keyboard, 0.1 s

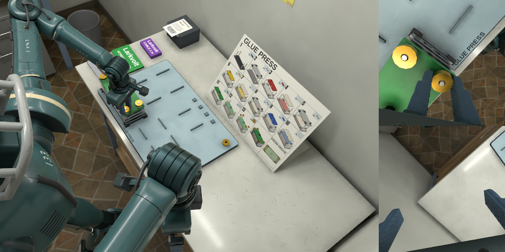R -4 617 195, 0 100 0, -7 0 100, 110. L -194 950 693, 0 100 0, -51 0 -86, 26. Base. Camera 1054, 3 84 55, 100 -4 0

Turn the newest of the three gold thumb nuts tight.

L> e6 x5
